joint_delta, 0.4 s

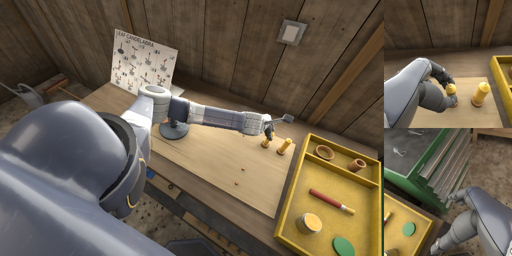R joints 82 5 -7 131 36 -110 35, 288 -406 204, 51 47 -72, 33 -88 -34, 96, tips 15 -12 123, 21 106 124, 4 106 125, -13 107 122, -28 104 102. L joints 34 65 -100 77 24 -46 110, 633 94 92, 24 -45 -86, -88 -47 0, 17, tips 15 -29 125, 24 -61 126, 7 -61 126, -10 -40 66, -22 -39 59. Torso joints 654. Base. Head 41 51. Camera 90 49 689, 47 41 -78, 66 -75 0

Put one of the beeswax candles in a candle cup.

R500499500500500501499500 L501509497504507498502483t501485495i499507498m499507497r500500495l502500495 E500500
